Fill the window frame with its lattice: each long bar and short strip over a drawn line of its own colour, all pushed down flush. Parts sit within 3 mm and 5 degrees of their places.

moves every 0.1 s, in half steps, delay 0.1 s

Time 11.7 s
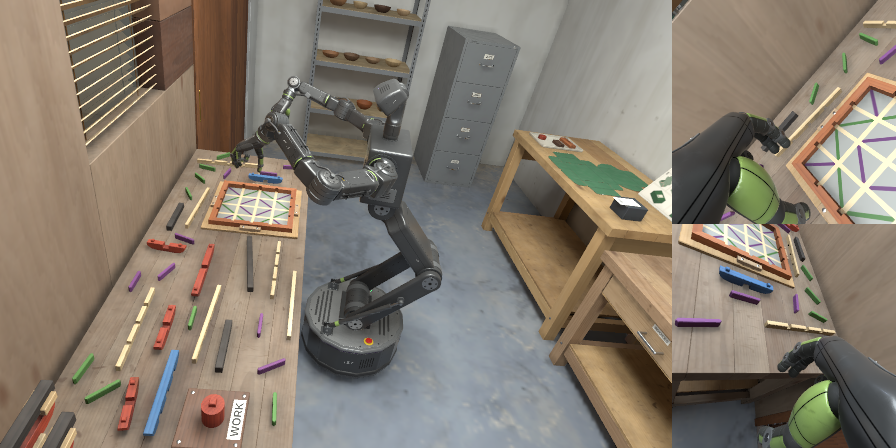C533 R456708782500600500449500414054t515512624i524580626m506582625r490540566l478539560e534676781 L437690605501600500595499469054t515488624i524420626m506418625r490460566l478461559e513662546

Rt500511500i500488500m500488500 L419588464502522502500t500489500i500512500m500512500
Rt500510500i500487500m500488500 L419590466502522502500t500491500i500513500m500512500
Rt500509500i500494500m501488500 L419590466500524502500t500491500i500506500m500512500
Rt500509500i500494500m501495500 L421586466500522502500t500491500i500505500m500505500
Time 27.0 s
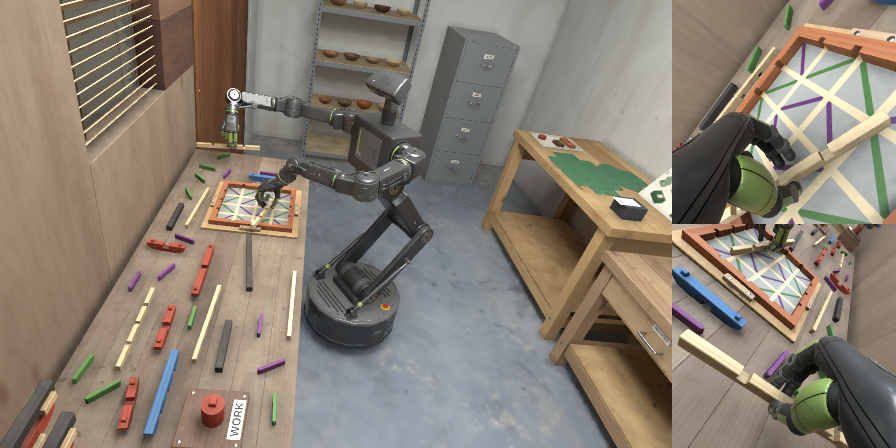C533 R407718728500600500510500401007t515535625i524557625m506557626r490543556l478541551e471680774 L462735627500599489598497479022t515471624i524434626m506435626r490460566l479461560e551678588

L503502500t500495500i500507500m500506500
L503500500t500496500i500507500m500506500
Lt500496500i500506500m500506500
Lt500499499i500502499m500501499
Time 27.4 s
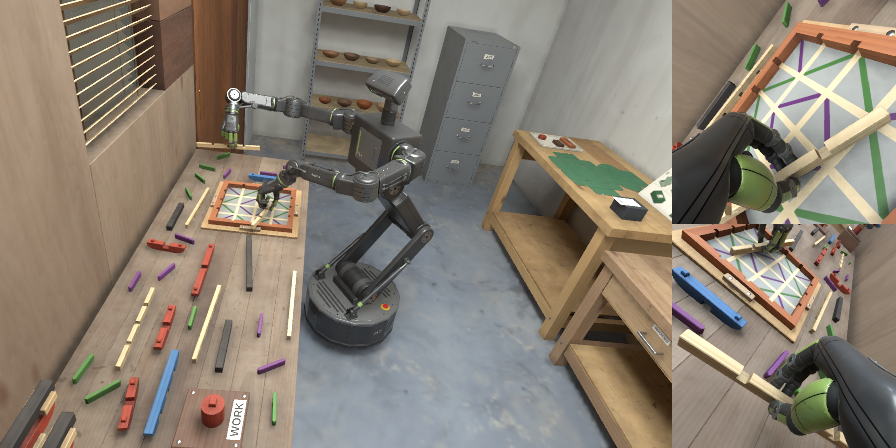C533 R407718728500600500510500401007t515535625i524557625m506557626r490543556l478541551e471680774 L462736627500599489598498479010t515467625i524442626m506442626r490460566l479461560e551678588

Lt500494498i499503498m500502498r500500499l500500499
Lt501489496i499504498m500504497r500500497l501500497
L503494500
L503488500r500500497l501499497
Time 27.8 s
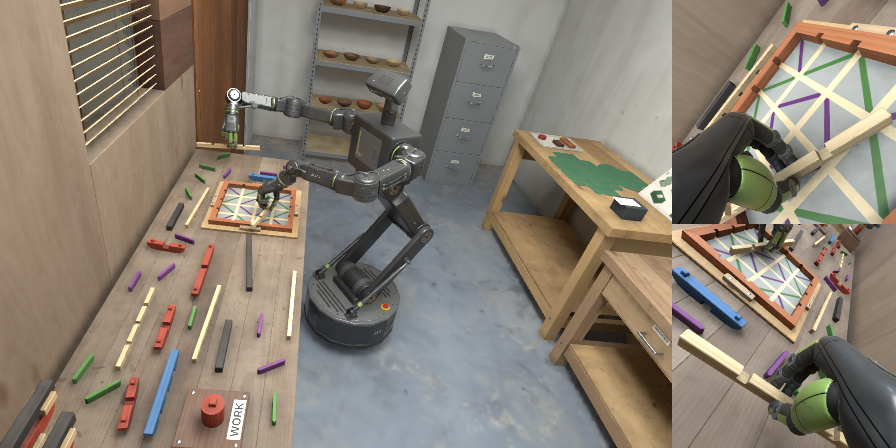C533 R407718728500600500510500401007t515535625i524557625m506557626r490543556l478541551e471680774 L462736627500599489598498479008t515466624i524443626m506442625r490460564l479461557e551678588

L503480500i499505498r500500497l501500497
L504470501r500500497l500500498
L503454502502498501500r500500497l500500498
L506446515502492501500
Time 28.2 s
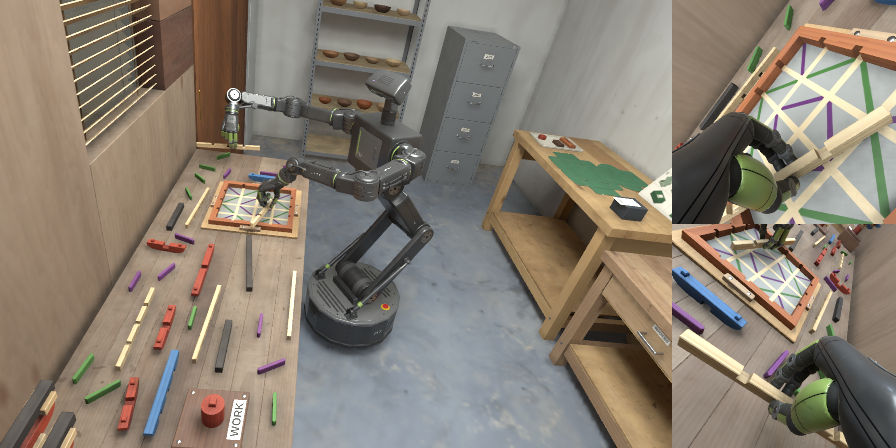C533 R407718728500600500510500401007t515535625i524557625m506557626r490543556l478541551e471680774 L462731627500599489598498479008t515465624i524443625m506442625r490460560l479461555e552675588

L512450533504482501500t501491498r500499497l500499498
L517466546507476501500
L519486550507474501500e482484516
L517506546506478502500r499499499l500499499
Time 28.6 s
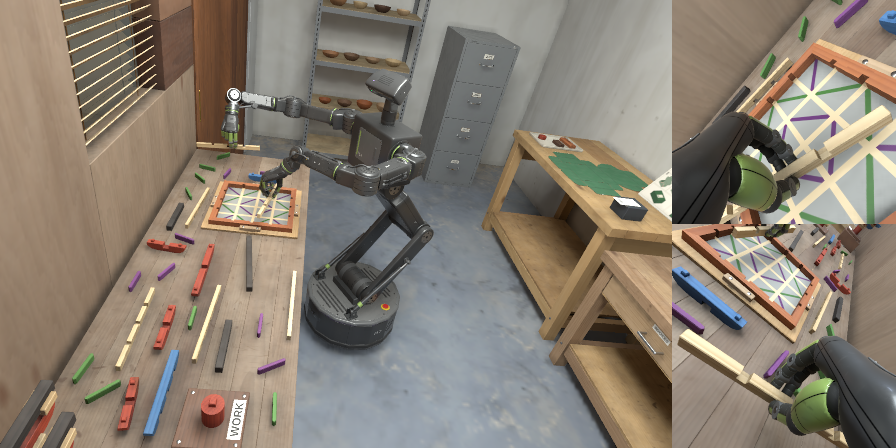C533 R407718728500600500510500401007t515535625i524557625m506557626r490543556l478541551e471680774 L465723635500600493600499493008t515466624i524443625m506442625r490459558l479460552e550671590

L513522535503482502500
L511526521503488500500
Lr500499499l500499499
Rt501510497i498495498m500494497
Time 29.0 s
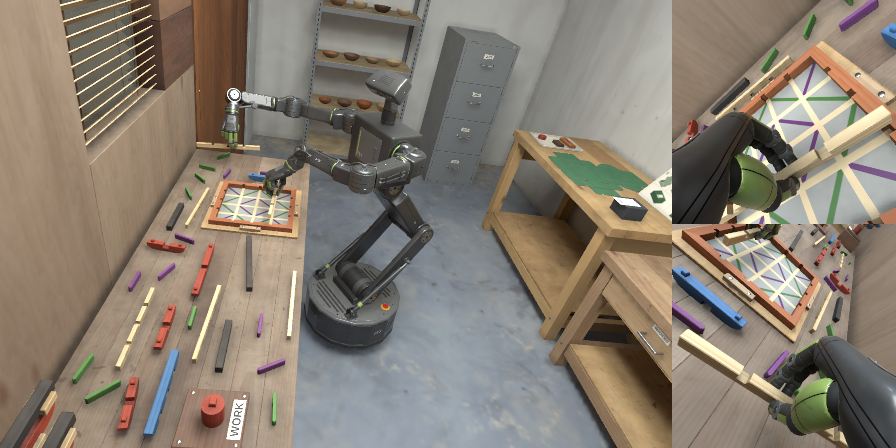C533 R407718728500600500510500401007t515535625i524557625m506557626r490543556l478541551e471680774 L467727641500600496600500505008t515466624i524443625m506442625r490458557l478459552e547673592

L503498500
hold
L503504500
L501516498
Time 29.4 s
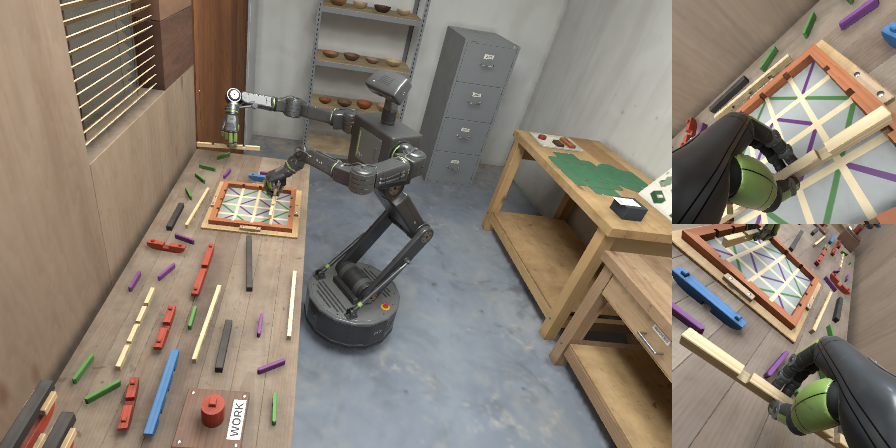C533 R407718728500600500510500401007t515534625i523557625m506557626r490543556l478541551e471679774 L467728641500600496600500504008t515466624i524443625m506442625r490458556l478458551e547673592

L501524498499498502500
L501522498
L503514500
L503506500
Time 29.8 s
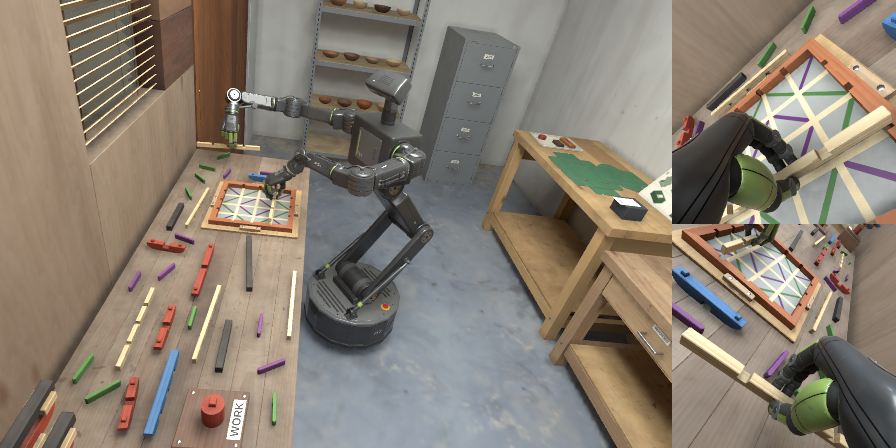C533 R407718728500600500510500401007t515534625i523557625m506557626r490543556l478541551e471680774 L466732641500600496600500505008t515466624i524443625m506442625r490458556l478458551e547676592

L503500500500500500500
hold
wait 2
L503498500500498500500
L503500500
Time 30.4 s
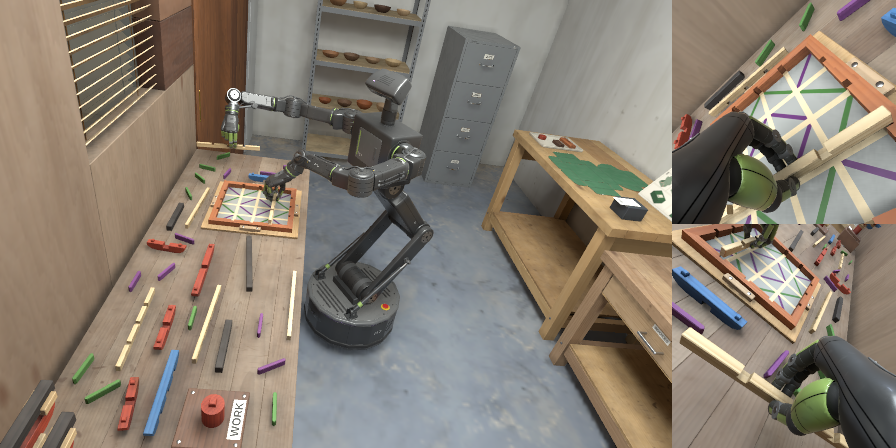C533 R407718728500600500510500401007t515534625i523557625m506557626r490543556l478541551e471680774 L466733641500600496600500506008t515466624i524443625m506442625r490458556l478458551e547676592

L503502500
L503504500
L503502500
Ri500496499 L503502500
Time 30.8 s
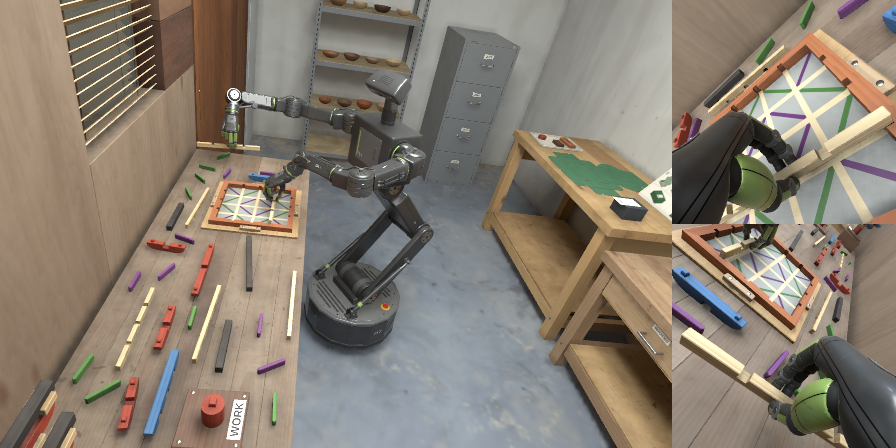C533 R407718728500600500510500401007t515534625i523557625m506557626r490543556l478541551e471680774 L466734641500600496600500506008t515466624i524443625m506442625r490458556l478458551e547677592

L503502500
Lt502490497i499504499r500499500
hold
hold
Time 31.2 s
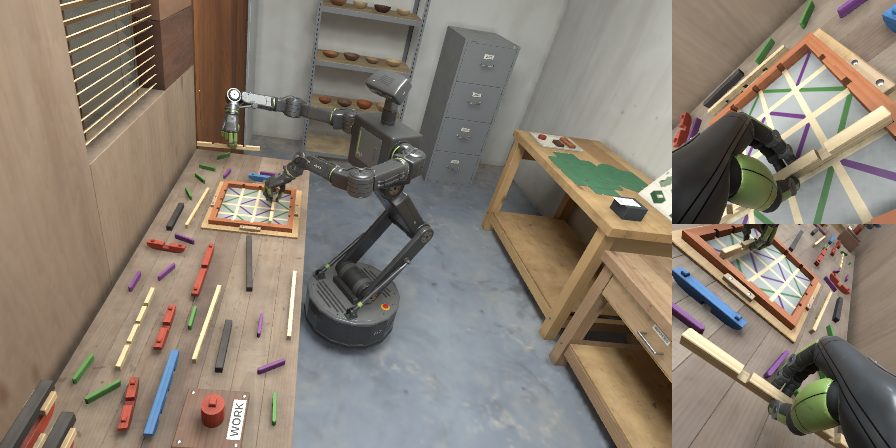C533 R407718728500600500510500401007t515534625i523558625m506557626r490543556l478541551e471680774 L466734641500600496600500506008t515465624i524443625m506442625r490457556l478458551e547677592

Lt501495499i499502499m500502499
Lt500501500i500500499m500501500r500501500
Lt500502500i500498500m500498500
Lt500504500i500496500m500496500
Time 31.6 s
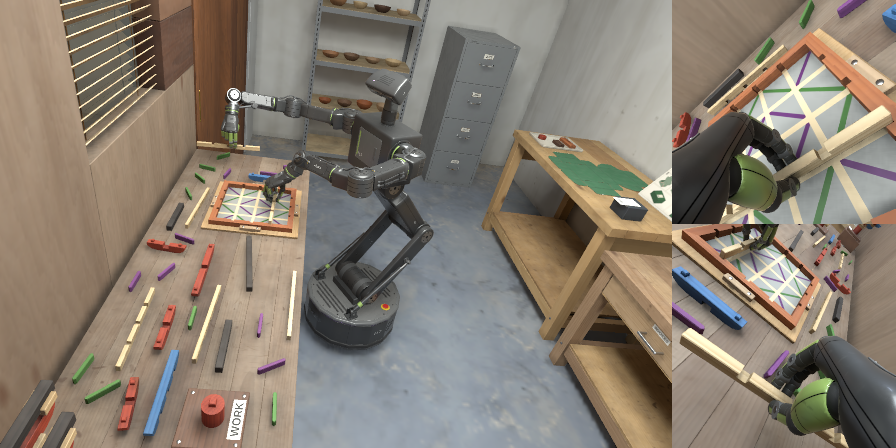C533 R407718728500600500510500401007t515534625i523558625m506557626r490543556l478541551e471680774 L466734641500600496600500506012t515468624i524441625m507441625r490458556l478458551e547677592

Lt500504500i500495500m500495500
Li500495500m500496500r500500501l500500501
Lt500501500r500500503l500502504
Lm500499500r500501503l500501503
